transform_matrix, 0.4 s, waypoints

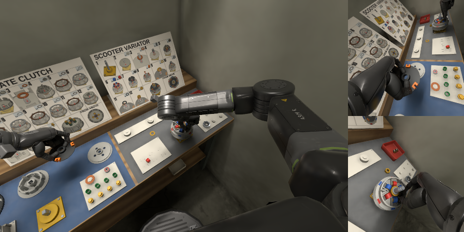R 459 -184 94, -9 -6 -99, 50 -87 1, 7, tips 15 31 125, 15 63 125, 6 43 74, -10 40 66, -21 39 60. L 423 300 157, -13 -18 -97, -82 57 0, 11, tips 16 -29 107, 17 -65 108, 6 -46 62, -10 -43 56, -22 -42 51. Base. Head -15 50. Camera 67 -18 666, 62 -17 -77, -26 -97 0
right matrix: 0.863 0.497 -0.088 0.459 0.494 -0.868 -0.058 -0.184 -0.105 0.006 -0.994 0.094; gripper: 0.007; thumb: 0.015 0.031 0.125; index: 0.015 0.063 0.125; middle: 0.006 0.043 0.074; ring: -0.010 0.040 0.066; little: -0.021 0.039 0.060
left matrix: -0.560 -0.819 -0.130 0.423 -0.798 0.574 -0.181 0.300 0.223 0.003 -0.975 0.157; gripper: 0.011; thumb: 0.016 -0.029 0.107; index: 0.017 -0.065 0.108; middle: 0.006 -0.046 0.062; ring: -0.010 -0.043 0.056; little: -0.022 -0.042 0.051
base: 0.000 0.000 0.000
head: -0.262 0.872

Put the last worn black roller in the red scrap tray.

right matrix: 0.863 0.498 -0.088 0.458 0.495 -0.867 -0.058 -0.184 -0.105 0.006 -0.994 0.077; gripper: 0.008; thumb: 0.016 0.031 0.125; index: 0.014 0.062 0.125; middle: 0.006 0.043 0.075; little: -0.021 0.040 0.059
left matrix: -0.560 -0.818 -0.130 0.423 -0.798 0.575 -0.181 0.300 0.223 0.002 -0.975 0.157; gripper: 0.000; thumb: 0.018 -0.038 0.103; index: 0.019 -0.054 0.103; ring: -0.011 -0.042 0.056; little: -0.021 -0.041 0.051
head: -0.262 0.871
